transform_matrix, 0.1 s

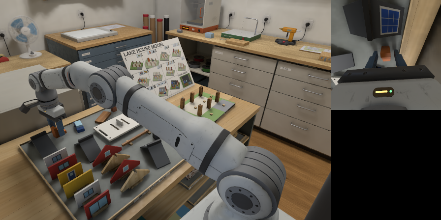R 791 177 31, 0 0 -100, 97 24 0, 47. Base. Camera -56 345 585, 63 -57 -52, -67 -74 1
matrix: -0.236 0.972 0.001 0.791 0.972 0.236 0.001 0.177 0.001 0.001 -1.000 0.031; gripper: 0.047
base: 0.000 0.000 0.000

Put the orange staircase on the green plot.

matrix: -0.236 0.972 0.002 0.791 0.972 0.236 0.001 0.177 0.001 0.003 -1.000 0.029
